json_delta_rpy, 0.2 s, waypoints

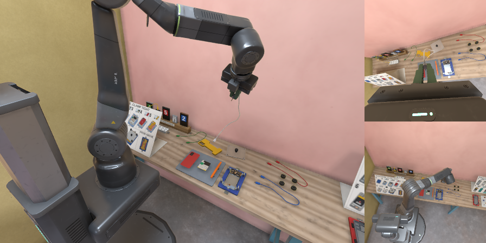R 430 -300 438, 51 19 -84, -7 -96 -26, 8. Base. Camera -228 -478 711, 72 45 -52, 54 -84 2

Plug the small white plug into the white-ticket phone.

{"arm": {"position": {"x": -5.3, "y": 52.3, "z": -2.2}, "rotation": {"roll": 0.3, "pitch": -7.0, "yaw": 6.5}, "grip": 0.00}, "base": {"forward": -0.1, "left": 0.1, "turn_left": 0.0}}
